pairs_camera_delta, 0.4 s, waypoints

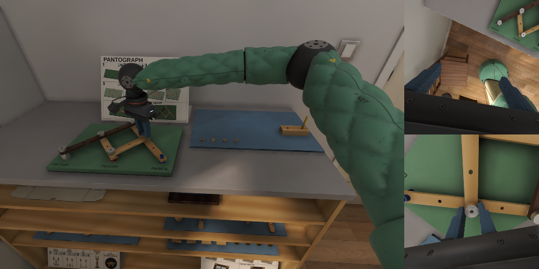R -216 -5 708, 0 83 56, -85 -30 43, 25. L -588 -208 264, 0 83 57, 99 -6 10, 110. Base. Head -6 34. Camera 466, 1 -82 -57

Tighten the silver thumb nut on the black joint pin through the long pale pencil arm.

R: position x=+0 y=+1 z=+0 rotation rx=+0.2 ry=+41.5 rz=+28.7 grip=-25 | L: position x=+0 y=+0 z=+0 | base forward=+0 left=+0 turn_left=+0.0
